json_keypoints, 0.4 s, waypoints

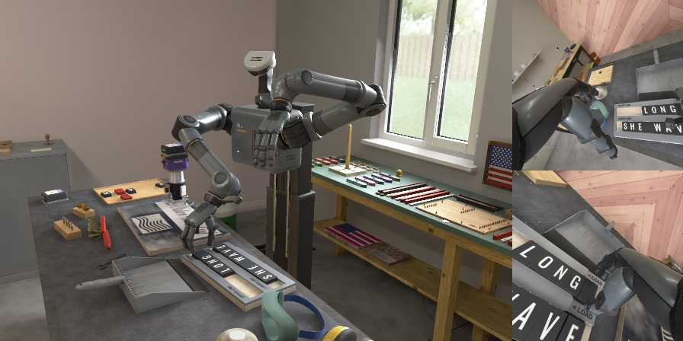R 537 217 62, 2 0 -100, 100 -8 1, 54, tips 16 11 124, 27 82 124, 6 82 125, -13 40 66. L 428 413 375, 0 0 -100, -90 -43 -1, 96, tips 17 13 122, 29 -106 123, 6 -107 125, -18 -107 121. Base. Camera 1280 1308 674, -65 -72 -27, -74 67 1
{"right": {"points": [535.6, 216.9, 182.4, 500.6, 220.6, 61.8, 574.2, 214.3, 62.9], "thumb": [16.2, 11.3, 123.5], "index": [26.7, 81.5, 124.5], "middle": [5.6, 81.8, 124.9], "ring": [-13.1, 40.2, 66.4]}, "left": {"points": [427.3, 412.8, 494.8, 375.5, 388.2, 374.6, 480.0, 438.5, 375.1], "thumb": [16.9, 12.6, 122.0], "index": [29.1, -106.0, 123.5], "middle": [5.6, -106.9, 124.6], "ring": [-18.0, -107.0, 121.0]}, "base": [0.0, 0.0, 0.000]}

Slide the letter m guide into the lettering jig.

{"right": {"points": [567.0, 130.1, 310.7, 532.4, 135.1, 190.0, 606.1, 124.2, 191.5], "thumb": [16.3, 11.0, 123.5], "index": [26.3, 81.0, 124.5], "middle": [5.6, 81.1, 124.9], "ring": [-13.2, 40.1, 66.0]}, "left": {"points": [426.8, 412.2, 494.1, 375.0, 387.6, 373.8, 479.5, 437.9, 374.5]}}
